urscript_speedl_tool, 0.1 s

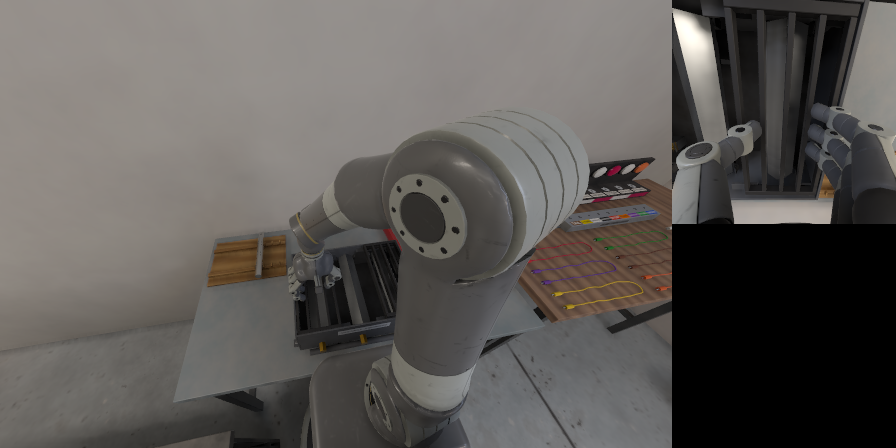R -68 659 361, -3 100 -1, -98 -3 -18, 61, tips 0 -42 175, 30 43 178, 0 43 178, -30 42 178. Base. Camera 787, 0 72 70, 100 0 0

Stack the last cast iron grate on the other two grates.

speedl(in_tool([-0.002, 0.002, -0.060, 0.00, 0.00, 0.00]), a=5)
rq_move(178)
set_thumb([0.000, 0.000, 0.000])
set_index([0.000, 0.000, 0.000])
set_middle([0.000, 0.000, 0.000])
set_ring([0.000, 0.000, 0.000])
set_base([0.000, 0.000, 0.00])
